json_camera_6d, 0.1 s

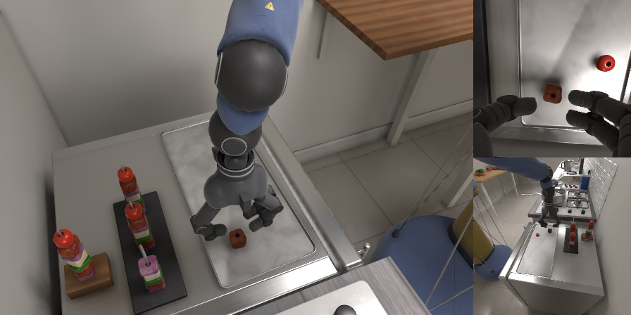R 0 136 736, 1 67 74, 93 -28 25, 40, tips 0 -32 159, 15 31 160, -15 31 160. Camera 1548, -1 -67 -74
{"arm": {"position": [0.000, 0.136, 0.736], "rotation": [-0.373, -0.685, 0.625, 0.928, -0.280, 0.247], "gripper": 0.040, "thumb": [0.000, -0.032, 0.159], "index": [0.015, 0.031, 0.160], "middle": [-0.015, 0.031, 0.160]}}

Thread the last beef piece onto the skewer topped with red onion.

{"arm": {"position": [0.000, 0.136, 0.735], "rotation": [-0.373, -0.685, 0.626, 0.928, -0.282, 0.244], "gripper": 0.040, "thumb": [0.000, -0.032, 0.159], "index": [0.015, 0.030, 0.160], "middle": [-0.015, 0.031, 0.160]}}
